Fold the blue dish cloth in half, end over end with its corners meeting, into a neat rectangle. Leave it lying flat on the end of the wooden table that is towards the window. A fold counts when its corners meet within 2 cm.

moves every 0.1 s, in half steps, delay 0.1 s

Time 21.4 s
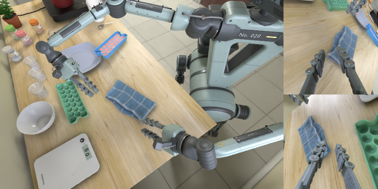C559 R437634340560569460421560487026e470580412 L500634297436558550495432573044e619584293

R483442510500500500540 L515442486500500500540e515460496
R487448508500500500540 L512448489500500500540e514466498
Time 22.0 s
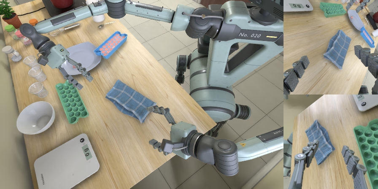C559 R433621342560570461421560487077e470580411 L504621294436558549495432573116e623575292

R501500498498500499539
hold
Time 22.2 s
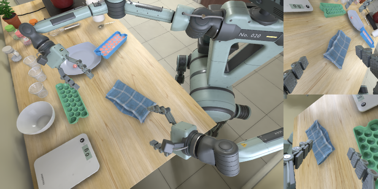C559 R434621342560569460421560487104e470580411 L504621294436558550495432573116e622575292

hold
hold
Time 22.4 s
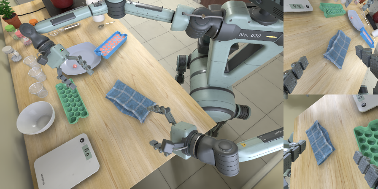C559 R434621342560569460421560486116e470580411 L504621294436558550495432573116e622575292

hold
R509506501502498501460
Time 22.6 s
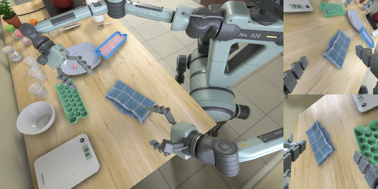C559 R434621342560569460421560486116e470580411 L504621294436558550495432573116e622575292

R521510505502498501460
R533516506500500500460
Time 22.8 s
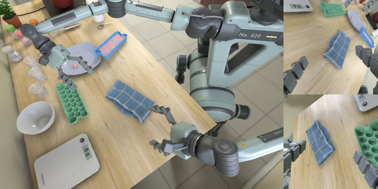C559 R436622343560570461421560486115e470578413 L503621294436558550495432573116e622575292

R541520507498502499460e516482540
R548526509498500499460e519484543
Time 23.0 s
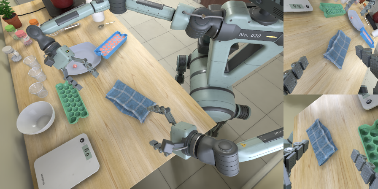C559 R440625343560570461421560486094e472576418 L504621294436558550495432573116e622576292

R549530510500500500460e520484541
R548534509500500500460
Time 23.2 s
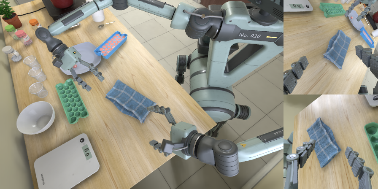C559 R447629345560570460421560486058e474574422 L504621294436558550495432573116e622576292

R544538507500500500460
R537544506500500500460
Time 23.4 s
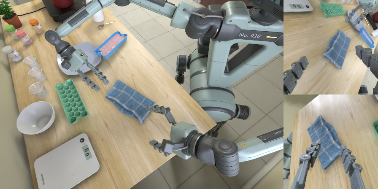C559 R451632345560570460421560486036e476573426 L503621294436558550495432573116e622576292

R528550505500500500464
R515552503
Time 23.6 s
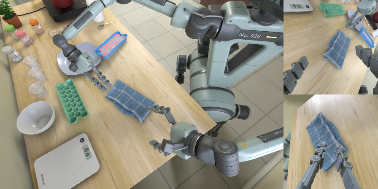C559 R455639346560570460421560486000e477573427 L504621294436558550495432573116e622576292

R504550501
R498542499
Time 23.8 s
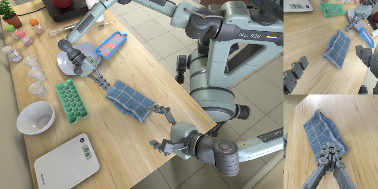C559 R455645346560569460421560486000e476573426 L503621294436558550495432573116e622576292

R497532498
R492520497
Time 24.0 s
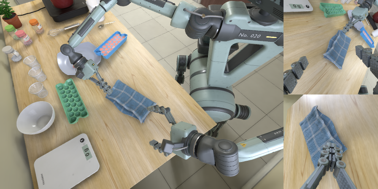C559 R455647346560569460421560486000e476574425 L503621294436558550495432573116e622576292

R486512495
R483506493
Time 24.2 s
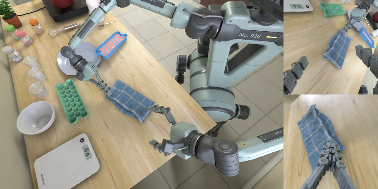C559 R453649345560569460421560486000e475575423 L504621294436558550495432573116e622576292

R481504492
R484502491
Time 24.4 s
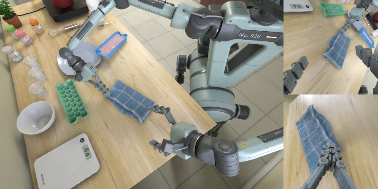C559 R451649344560569460421560486000e474576421 L504621294436558550495432573116e622576292

R483504493
R485504494
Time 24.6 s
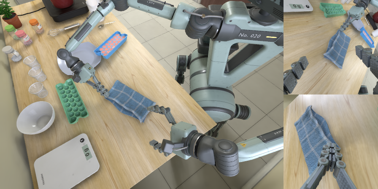C559 R449649344560570460421560486000e473577420 L504621294436558550495432573116e622576292

R487504494
R489502495
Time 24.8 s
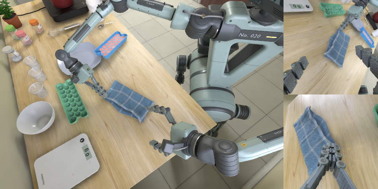C559 R448650343560569460421560486000e472578419 L504621294436558550495432573116e622576292

R491500496
R491492496
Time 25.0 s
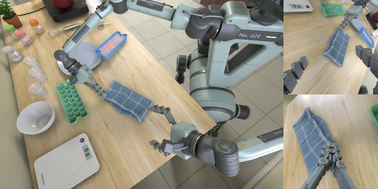C559 R447650342560570460421560486000e472579418 L504621294436558550495432573116e622576292

R491482496500500500520
R485466497
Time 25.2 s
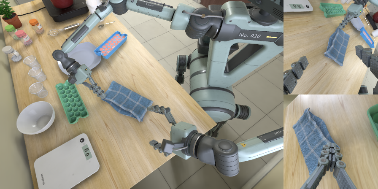C559 R446647342560569461421560486000e472579417 L503621294436558550495432573116e622576292

R478450497500500500540
R473438500500500500540
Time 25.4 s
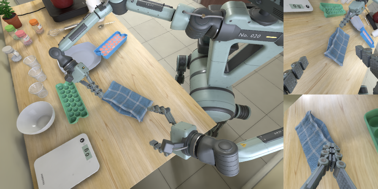C559 R443643342560570461421560486003e472579417 L503621294436558550495432573116e622576292

R470432501500500500540
R469432503500500500540
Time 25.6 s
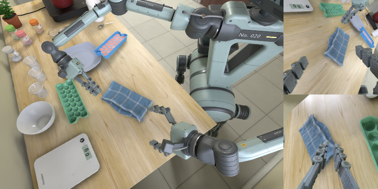C559 R440635342560570460421560486028e471579416 L504621294436558550495432573116e622576292

R471436504500500500540
R476448503500500500540
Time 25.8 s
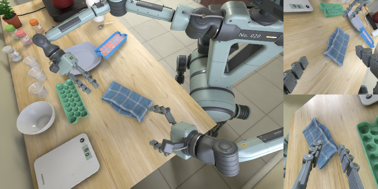C559 R437627342560570461421560486057e470580414 L503621294436558550495432573116e622576292

R482462502500500500540
R490480500500500497540
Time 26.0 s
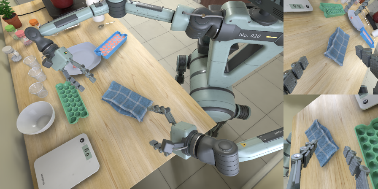C559 R434623342560570461421560486085e470581412 L503621294436558550495432573116e622576292

R497494500498500499531
R501500498500500500500
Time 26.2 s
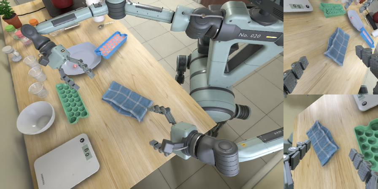C559 R434622342560569460421560486112e470581411 L503621294436558550495432573116e622576292

hold
hold
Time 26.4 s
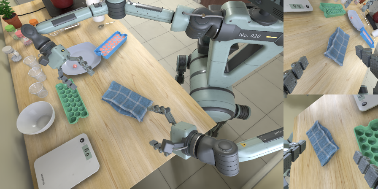C559 R434622342560570461421560486116e470581411 L504621294436558550495432573116e622576292

R507506500505498506460
R516512499512496514460
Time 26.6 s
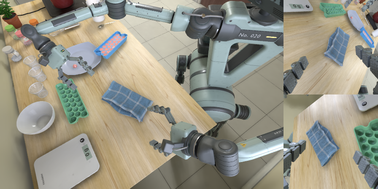C559 R435623342559571462420559487116e470580412 L503621294436558550495432573116e622576292

R521514498516496519460
R524516497519496521500
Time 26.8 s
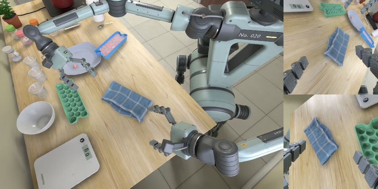C559 R438625342553579469415552490111e471579414 L503621294436558550495432573116e622576292

R527520497521496522460e509490521
R527524497523494523460
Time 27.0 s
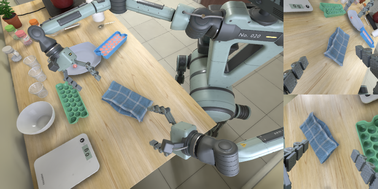C559 R440627342547584475412547492094e472577417 L504621294436558550495432573116e622576292

R524528497523494523460
R521532498523494523460
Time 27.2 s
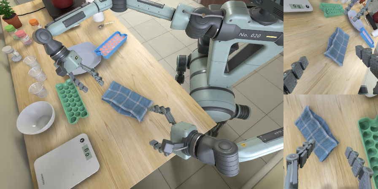C559 R443630341539590484408539494065e472576417 L503621294436558550495432573116e622575292

R516538499523494523460
R513544499523496523460
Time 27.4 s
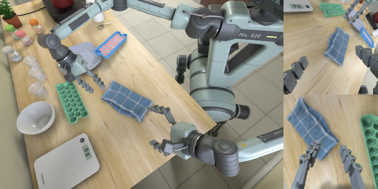C559 R445634341531595493405530494036e472575417 L504621294436558550495432573116e622575292

R507548500519496521464
R500548500516496519500
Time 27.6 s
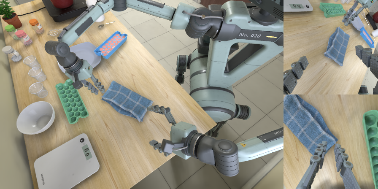C559 R446639341522597501403522495007e472575416 L504621294436558550495432573116e622575292

R497542500512496514500
R498530499510498510500
